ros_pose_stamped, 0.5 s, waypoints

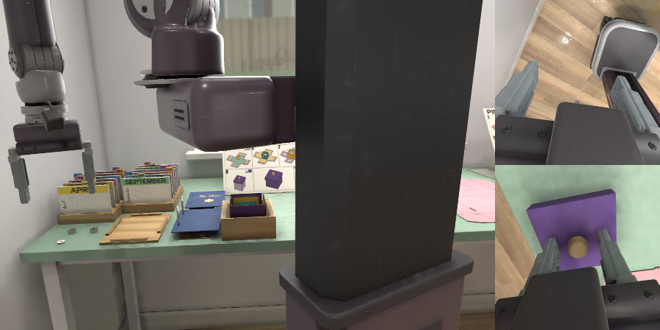R 151 -440 42, 0 0 -100, 92 -40 -1, 50. L 231 380 207, 0 0 -100, 0 -100 0, 94. Base. Camera -424 314 375, 88 -42 -23, -43 -90 -3
right_pose: {position: {x: 0.1510, y: -0.4397, z: 0.0415}, orientation: {x: -0.836, y: -0.549, z: 0.001, w: 0.003}}
right_gripper: {position: 0.0500}
left_pose: {position: {x: 0.2312, y: 0.3802, z: 0.2068}, orientation: {x: -1.000, y: 0.000, z: 0.001, w: 0.001}}
left_gripper: {position: 0.0940}
base: {forward: 0.0000, left: 0.0000, turn_left: 0.000}

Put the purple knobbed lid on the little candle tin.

right_pose: {position: {x: 0.1514, y: -0.4403, z: 0.0508}, orientation: {x: -0.836, y: -0.549, z: 0.002, w: 0.003}}
right_gripper: {position: 0.0139}
left_pose: {position: {x: 0.2319, y: 0.3809, z: 0.2065}, orientation: {x: -1.000, y: 0.000, z: 0.001, w: 0.001}}
base: {forward: 0.0001, left: 0.0003, turn_left: 0.000}
